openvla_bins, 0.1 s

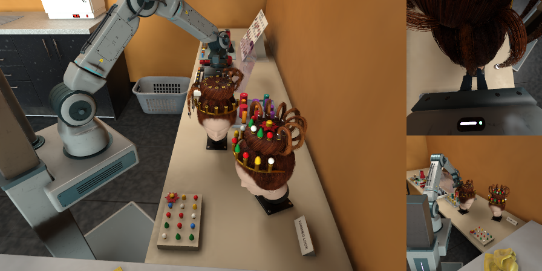R 59 -152 1061, -1 99 14, -100 -2 7, 11. Base. Camera 674, -2 -79 -61

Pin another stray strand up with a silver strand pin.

128 121 122 128 128 128 0 128 128 128
